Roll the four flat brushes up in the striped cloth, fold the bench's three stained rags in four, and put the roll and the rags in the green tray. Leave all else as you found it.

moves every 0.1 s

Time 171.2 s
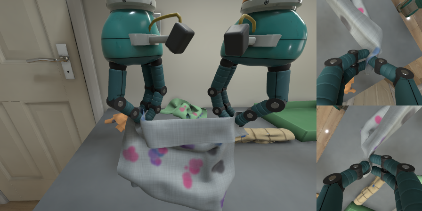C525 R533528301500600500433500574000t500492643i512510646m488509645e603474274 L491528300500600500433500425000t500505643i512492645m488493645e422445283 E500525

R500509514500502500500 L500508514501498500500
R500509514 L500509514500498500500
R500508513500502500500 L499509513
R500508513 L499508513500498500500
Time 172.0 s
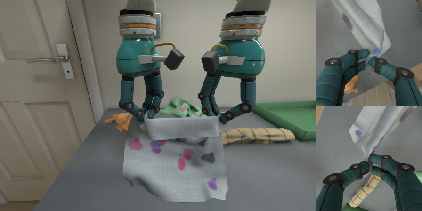C525 R533535313500600499437501578000t500492643i512509646m488509645e599477276 L491534313500600500438500422000t500505643i512492645m488493645e425451285 E500525

R500505515 L500505514
R500505514501502500500e495498503 L500505514500498500500
R500505514 L500505514500498500500
R500505514500502500500 L499505514500498500500
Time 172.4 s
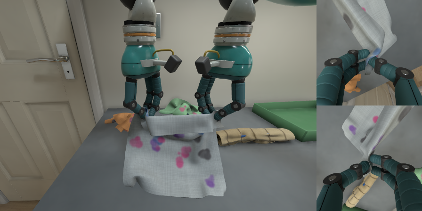C525 R533537319500600500439500579000t500492643i512509646m488509645e596477278 L491537319500600500440500420000t500505643i512492645m488493645e428454286 E500525

R500505514500502500500 L499506514500498500500
R500505515500502500500 L500506514500498500500
R500505515500502500500 L500505514
R500505513 L500505513501499500500
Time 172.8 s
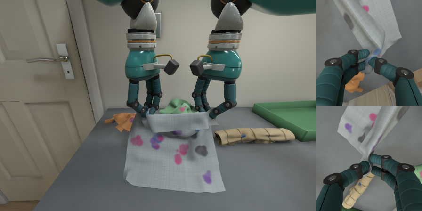C525 R533539325500600499442501581000t500492643i512509646m488509645e592479279 L491539325500600500442500418000t500505643i512492645m488493645e430457287 E500525

R500503508501501500500 L499503509
L499501503500499500500
hold
hold
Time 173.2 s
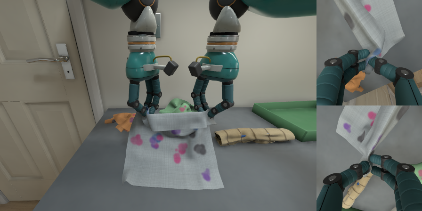C525 R533540327500600500442500582000t500492643i512509646m488509645e591479280 L491539326500600500443500418000t500505643i512492645m488493645e431459287 E500525

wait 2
E498504
E490522
E478547
E470564
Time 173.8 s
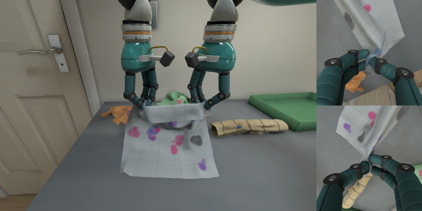C529 R530538328500600500439500580000t500492643i512509646m488509645e590477284 L488538326500600500446500416000t500505643i512492645m488493645e429457285 E498530

E471562
hold
hold
hold
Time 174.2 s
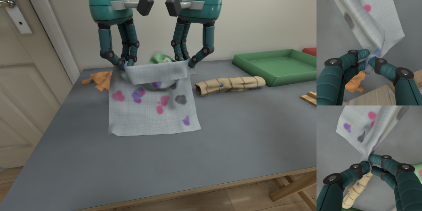C541 R520534332500600500432500573000t500492643i512509646m488509645e584473294 L478533327500600500455500411000t500505643i512492645m488493645e424452280 E492542

hold
hold
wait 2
R500504503 L499504503
R499508506 L499509507
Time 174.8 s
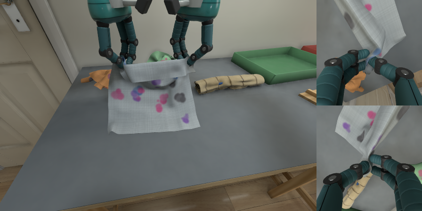C542 R519535333500600500432500573000t500492643i512509646m488509645e583473294 L477534328500600500455500411000t500505643i512492645m488493645e424453280 E492542

R498511508 L498511508
R498511508 L498510508
R498510508 L498510507
R499510508 L498510507
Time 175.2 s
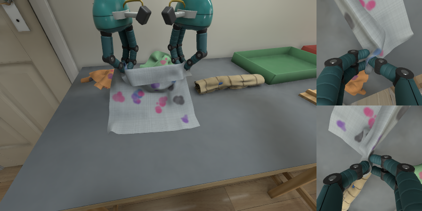C542 R518539337500600500432500573000t500492643i512509646m488509645e580475295 L477539331500600500455500411000t500505643i512492645m488493645e426457281 E492542

R499510507 L498510507
R498510507 L498511507
R498510507 L498511506
R499511506 L498511506
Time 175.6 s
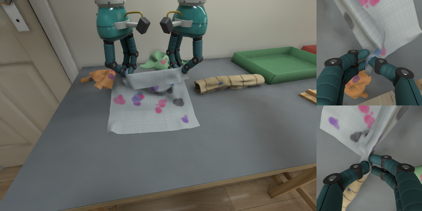C542 R518544340500600500432500573000t500492643i512509646m488509645e577478295 L476544334501600500455500411000t500505643i512492645m488493645e428461281 E492542

R499512506 L498511506
R499512506 L499512505
R498511506 L498512505
R498511504 L498511505
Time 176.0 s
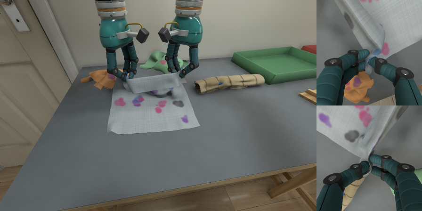C542 R517549342500600500432500573000t500492643i512509646m488509645e574480295 L475549336501600500455500411000t500505643i512492645m488493645e430465281 E492542

R500506499498500500500 L500505499499500500500
R501500493497500500500 L501499493497500500500
R501496490497500500500 L501496491497500500500e499494500
R502497490496500499500 L501497490496500500500
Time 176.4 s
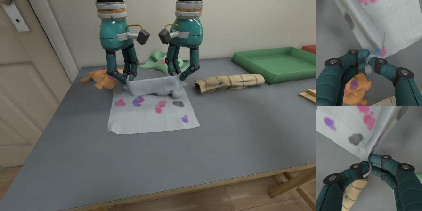C542 R517549339500600496432503573000t500492643i512509646m488509645e574481295 L476549334501600496455497411000t500505643i512492645m488493645e431465282 E492542

R502497491496500499500 L501497490496500499500
R501497490496500499500 L501498490496500499500
R501499489496500499500 L501500489496500499500
R502501488495500499500 L502501488495500499500
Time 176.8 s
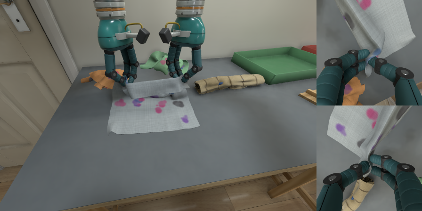C542 R518548334502599490432509572000t500492643i512509646m488509645e575481295 L476548329502599490455492411000t500505643i512492645m488493645e429464281 E492542

R502503488494500500500 L502502487494500500500
R502503488494500500500 L502503488494500500500
R503503487495500499500 L502503488494500499500
R502503487495500499500 L501503488495500499500
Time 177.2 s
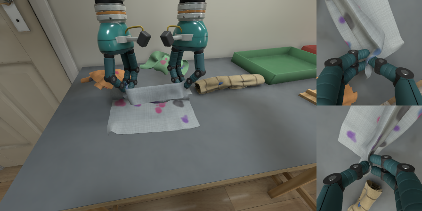C542 R519550329502598481432515571000t500492644i512509646m488509645e576482294 L477549323503598481455484412000t500505643i512492645m488493645e429466281 E492542

R502505489496500499500 L501505489497500499500
R501506490497500499500e502501499 L501507490497500500500
R501507491e503501499 L501507491498500500500
R502507492498500500500e503503498 L501507491498500500500
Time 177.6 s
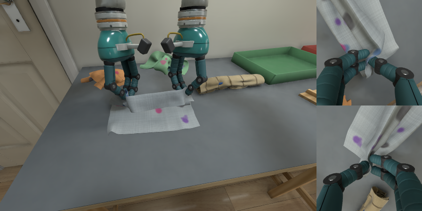C542 R519552324503597478432519571000t500492644i512509646m488509645e577483294 L478552318503597478455481413000t500505643i512492645m488493645e428467281 E492542

R502508491e503505498 L501508491
R501508491498500500500 L501508491498501499500
R501508491 L501508491
R501507492499500500500 L501506492499500500500
